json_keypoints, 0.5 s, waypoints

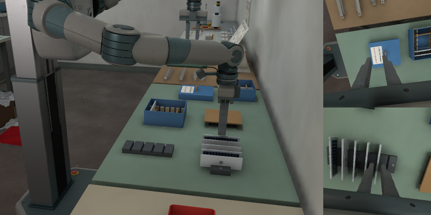R 717 -333 74, 0 0 -100, 1 100 0, 20. L 566 248 238, 0 -1 -100, 100 0 0, 30. Base. Camera 665 -1353 557, -14 92 -38, 99 16 2
{"right": {"points": [717.0, -332.2, 193.5, 716.9, -352.5, 73.6, 717.1, -312.9, 73.5]}, "left": {"points": [566.3, 248.9, 358.0, 591.3, 248.0, 238.0, 541.0, 248.0, 238.1]}, "base": [0.0, 0.0, 0.000]}

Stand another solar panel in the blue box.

{"right": {"points": [716.9, -331.3, 166.9, 716.8, -351.5, 47.0, 717.0, -311.9, 46.8]}, "left": {"points": [566.3, 249.0, 358.0, 591.3, 248.2, 237.9, 541.0, 248.2, 238.0]}, "base": [0.0, 0.1, 0.000]}
